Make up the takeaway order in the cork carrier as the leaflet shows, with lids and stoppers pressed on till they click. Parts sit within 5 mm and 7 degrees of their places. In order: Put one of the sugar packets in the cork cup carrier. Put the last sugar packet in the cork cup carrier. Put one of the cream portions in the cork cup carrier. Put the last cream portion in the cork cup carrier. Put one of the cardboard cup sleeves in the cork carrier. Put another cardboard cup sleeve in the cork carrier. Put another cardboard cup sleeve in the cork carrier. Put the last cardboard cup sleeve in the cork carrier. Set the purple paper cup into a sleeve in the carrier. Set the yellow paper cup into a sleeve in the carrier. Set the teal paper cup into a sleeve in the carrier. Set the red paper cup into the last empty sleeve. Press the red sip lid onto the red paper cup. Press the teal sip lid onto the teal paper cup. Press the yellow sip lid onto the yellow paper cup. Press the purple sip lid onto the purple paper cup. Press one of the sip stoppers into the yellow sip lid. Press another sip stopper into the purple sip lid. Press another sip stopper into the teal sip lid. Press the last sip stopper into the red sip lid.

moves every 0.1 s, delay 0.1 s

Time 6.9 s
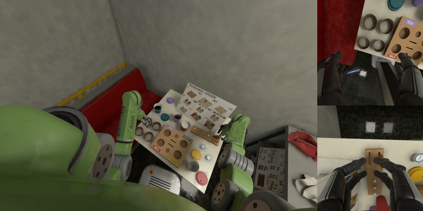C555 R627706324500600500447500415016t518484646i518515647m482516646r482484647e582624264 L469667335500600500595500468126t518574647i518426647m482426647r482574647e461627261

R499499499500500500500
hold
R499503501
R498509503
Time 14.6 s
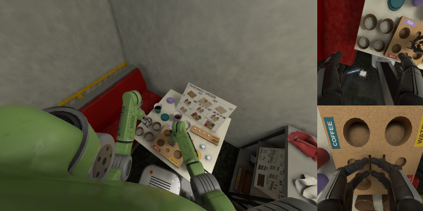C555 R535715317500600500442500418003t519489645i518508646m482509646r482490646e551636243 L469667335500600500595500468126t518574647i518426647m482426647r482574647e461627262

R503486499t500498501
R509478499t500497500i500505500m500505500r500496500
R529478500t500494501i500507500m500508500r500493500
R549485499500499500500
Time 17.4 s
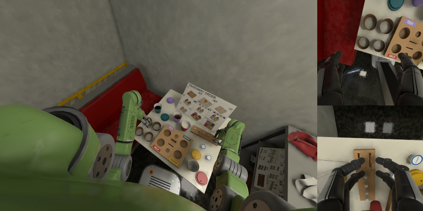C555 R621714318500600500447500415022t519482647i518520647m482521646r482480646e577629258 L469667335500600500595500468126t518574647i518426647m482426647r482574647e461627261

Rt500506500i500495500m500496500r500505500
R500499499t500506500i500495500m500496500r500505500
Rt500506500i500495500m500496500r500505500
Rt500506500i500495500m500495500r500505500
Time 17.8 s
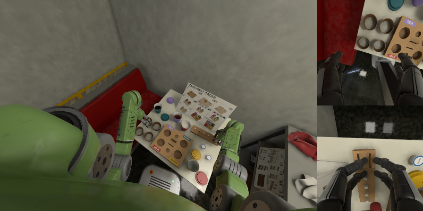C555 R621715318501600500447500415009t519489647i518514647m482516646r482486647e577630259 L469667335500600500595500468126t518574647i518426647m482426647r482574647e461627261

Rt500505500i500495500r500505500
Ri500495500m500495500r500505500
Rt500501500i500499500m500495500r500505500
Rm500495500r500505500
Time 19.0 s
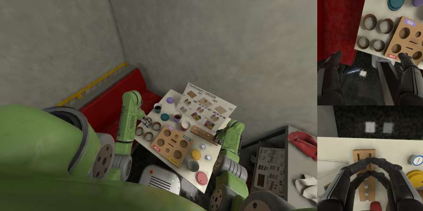C555 R621713318500600500447501415000t519496647i518509647m482508646r482495646e577630258 L469667335500600500595500468126t518574647i518426647m482426647r482574647e461627261

R476464494
R458470489499501499500
R444483486498501498500
R437496484497501498500
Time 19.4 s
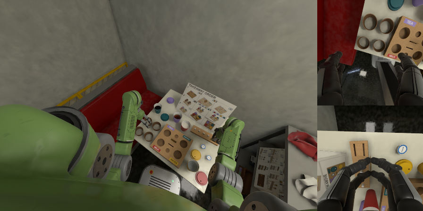C555 R609701315502600500447501415000t519496647i518509647m482508646r482495646e569630251 L469667335500600500595500468126t518574647i518426647m482426647r482574647e461627261

R435502484497501498500
R436504484498501499500
R436505484498501499500
R435505485498502499500
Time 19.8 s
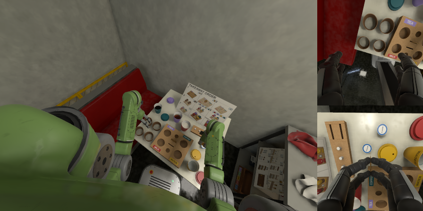C555 R583701309506600497445501416000t519496647i518509647m482508646r482495646e558632238 L469667335500600500595500468126t518574647i518426647m482426647r482574647e461627262

R434505489498502499500
R434505493498501499500
R434505498499501499500
R435504504499501499500
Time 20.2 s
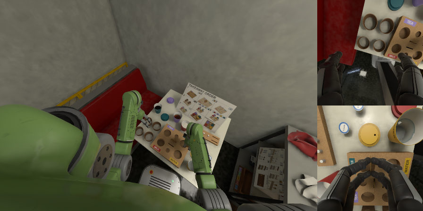C555 R556703305509599495444501417000t519496647i518509647m482508646r482495646e555634232 L469667335500600500595500468126t518574647i518426647m482426647r482574647e461627262

R437504508498501499500
R445503510498501499500
R458503508
R475502505
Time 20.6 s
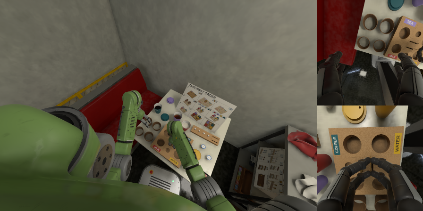C555 R532705308512599492443501418000t519496647i518509647m482508646r482495646e551634240 L469667335500600500595500468126t518574647i518426647m482426647r482574647e462627262

R489500501
hold
hold
hold
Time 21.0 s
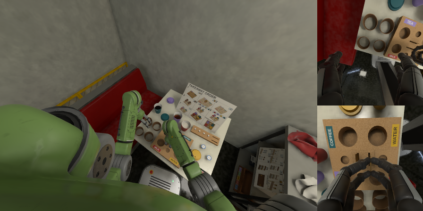C555 R528705309512599492443500418000t519496647i518509647m482508646r482495646e549634243 L469667335500600500595500468126t518574647i518426647m482426647r482574647e462627262

R501500501
R501501503
R501503502
R501506500
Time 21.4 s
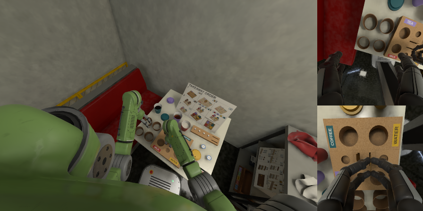C555 R528705310511599492443500418000t519496647i518509647m482508646r482495646e549634243 L469667335500600500595500468126t518574647i518426647m482426647r482574647e462627262

R500507499501501501500
R499507499502501502500
R501509498504500505500
R504511496506499508500
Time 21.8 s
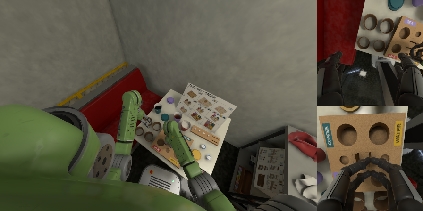C555 R528709310509599494442500419000t519496647i518509647m482508646r482495646e549635243 L469667335500600500595500468126t518574647i518426647m482426647r482574647e462627262

R505512496505500507500
R504512497504500505500
R502511498
R501508498501500501500
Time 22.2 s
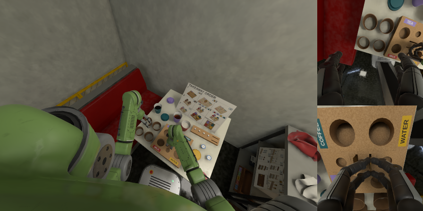C555 R529714309500600500442500418000t519496647i518509647m482508646r482495646e552637238 L469667335500600500595500468126t518574647i518426647m482426647r482574647e461627262

hold
R500501499
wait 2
Rt499510495i500485493m500486493r500514493
R500499499t500504498i500495498m500495498r500505498
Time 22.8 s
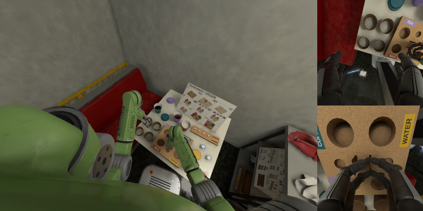C555 R529715309500600500442500418000t519496647i518509647m482508646r482495646e552638237 L469667335500600500595500468126t518574647i518426647m482426647r482574647e462627262

Rt500499500i500501500m500501500r500499500
Rt500499500i500501500m500501500r500499500
Rt500498500i500501500m500502500r500498500
R500499499t500498500i500502500m500502500r500498500
R500497499t500493500i500505500m500505500r500494500
R501494499t500491500i500507500m500507500r500492500
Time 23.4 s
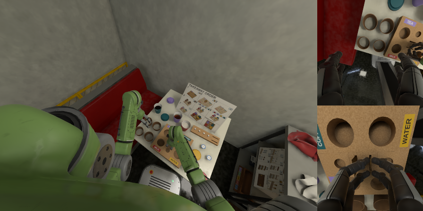C555 R529715309500600500442500418002t519493647i518511647m482511646r482492647e552638237 L469667335500600500595500468126t518574647i518426647m482426647r482574647e461627262

R502487499500501500500i500504500m500505500
R507480498500502500500t500499499i500500499m500500501r500498500
R525482498500508500500t500496499i500503499m500504500r500495500
R544490497500514500500t500490500i500509500m500509500r500490500
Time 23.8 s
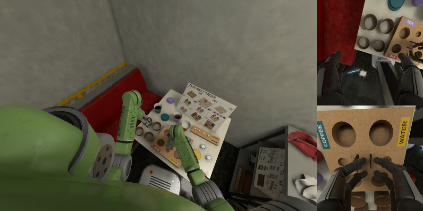C555 R530710309500600500441500419015t519485647i518516647m482516647r482485647e553637236 L469667335500600500595500468126t518574647i518426647m482426647r482574647e462627262

R556498496500518500500t500489500i500510500r500489500
R559503496500519499500m500507500
R560506496500519499500
R560507496500519499500
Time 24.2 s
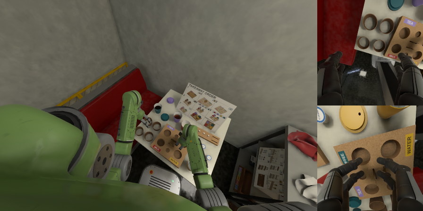C555 R551708308499600500424500435034t519475647i518524646m482524647r482476647e555637232 L469667335500600500595500468126t518574647i518426647m482426647r482574647e461627262

R560507496500519499500
R559507496500519499500
R557507497500518499500
R553506497500517499500
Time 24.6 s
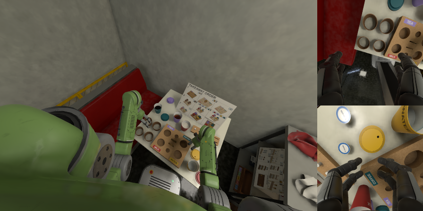C555 R576711307499600500409499458035t519474646i518526646m482526647r482474647e556637233 L469667335500600500595500468126t518574647i518426647m482426647r482574647e461627262

R542505497500513498500
R529503498500509498500
R515501498500505499500
hold
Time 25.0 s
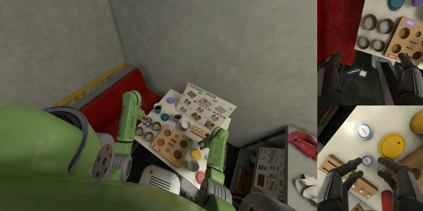C555 R594714306499600501403500476035t519474646i518526646m482526647r482474647e560638238 L469667335500600500595500468126t518574647i518426647m482426647r482574647e461627262

Re502492503
hold
hold
hold
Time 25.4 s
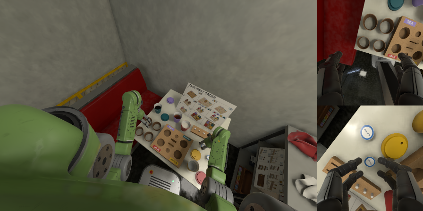C555 R595713306500600501402500478035t519474646i518526646m482526647r482474647e560637239 L469667335500600500595500468126t518574647i518426647m482426647r482574647e461627262

hold
hold
R500511501
R500522503
R500524503
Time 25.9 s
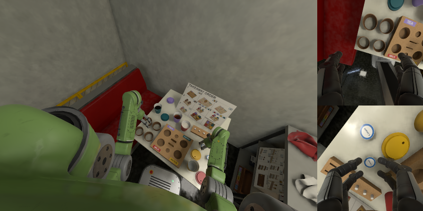C555 R595717307500600500402500478035t519474646i518526646m482526647r482474647e561637239 L469667335500600500595500468126t518574647i518426647m482426647r482574647e461627262

R500519501t500502500i500498500m500497500r500503500
R500514499t500508500i500492500m500491500r500508500
R500509498t500512500i500489500m500488500r500512500
R500504499t500512500i500489500m500488500r500512500
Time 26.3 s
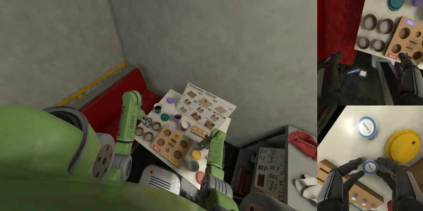C555 R595725307500600500402500478027t519479647i518522646m482521647r482478647e562638242 L469667335500600500595500468126t518574647i518426647m482426647r482574647e461627261

Rt500502499i500497499m500496499r500504499
Rt500504498i500493497m500492497r500507497
Rt500507496i500489495m500488494r500511495
Rt500507498i500491497m500491496r500509497
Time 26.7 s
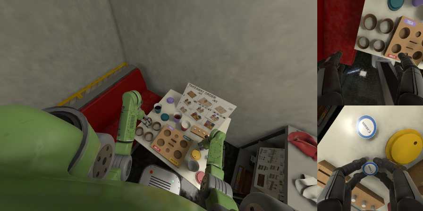C555 R596725307500600501402500478012t519486645i518514645m482513646r482487645e562639242 L469667335500600500595500468126t518574647i518426647m482426647r482574647e461627262

Rt500503499i500496499m500495498r500504498
Rr500503499
Rr500504499
hold
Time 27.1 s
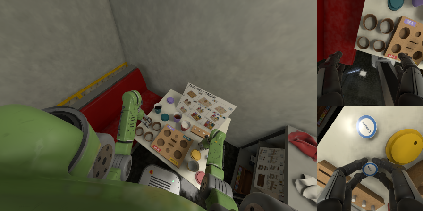C555 R595725307500600501402500478007t519488645i518511644m482511645r482488645e562639242 L469667335500600500595500468126t518574647i518426647m482426647r482574647e461627262

Ri500496499
R499498499t499503499r500505498
R498487500m500495498
R493475502500501500500i500495498
R477469507500505500500t500504499m500494498r500506498
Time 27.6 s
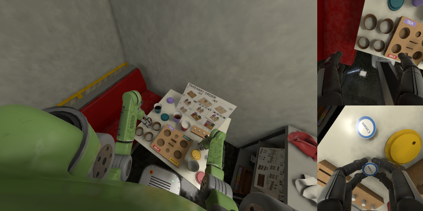C555 R595723307500600501402500478007t519488645i518511645m482511645r482489645e561638241 L469667335500600500595500468126t518574647i518426647m482426647r482574647e461627261

R460471513499509500500t500505498i500493497m500493497r500507497
R447480518499511500500m500492497e492494502 Le500501500
R441490521500512501500
R439497522500513501500
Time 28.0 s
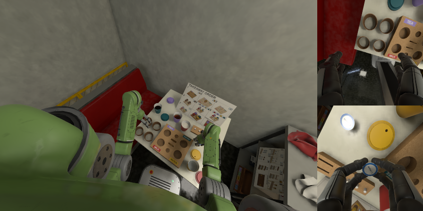C555 R581712313501600500401501489006t519489645i518511644m482511645r482489645e558637240 L469667335500600500595500468126t518574647i518426647m482426647r482574647e461627262

R439499522500513501500
R440498521500512501500
R443498519501512501500
R455498515501510501500
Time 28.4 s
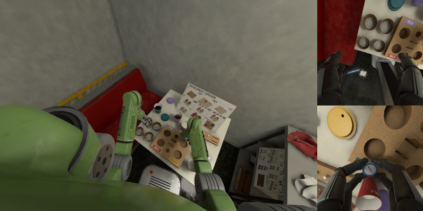C555 R556712321501600500400501507006t519489645i518511644m482511645r482489645e555637245 L469668335500600500595500468126t518574647i518426647m482426647r482574647e461627262

R468499510500506501500
R483500505500503502500
hold
hold
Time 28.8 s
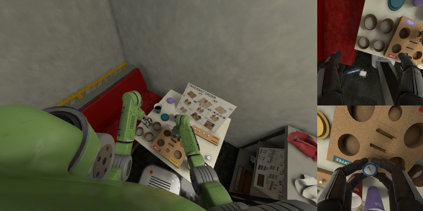C555 R542712326501600500401501517006t519489645i518511644m482511645r482489645e552636251 L469668335500600500595500468126t518574647i518426647m482426647r482574647e462627261

hold
R501507500
R501515501
R501517501
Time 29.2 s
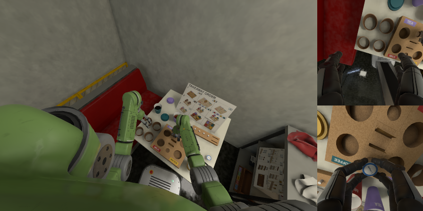C555 R541713327500600500401500517006t519489645i518511644m482511645r482489645e552636251 L469668335500600500595500468126t518574647i518426647m482426647r482574647e461627262

R501513501
R501509499
R500506499t500503499i500495498m500495498r500505499
R500504499t500501500i500498500m500498500r500502500
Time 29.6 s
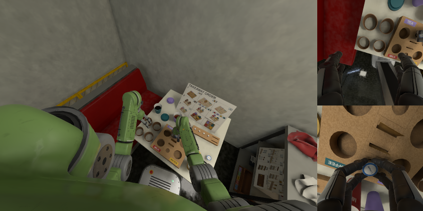C555 R542719327500600500401500517006t519489645i518511644m482511645r482489645e552637253 L469668335500600500595500468126t518574647i518426647m482426647r482574647e461627261

R500502499t500499500i500501500m500501500r500499500
Rt500499500m500501500
Rt500498500i500502500m500502500r500498500
Rt500498500i500502500m500502500r500498500
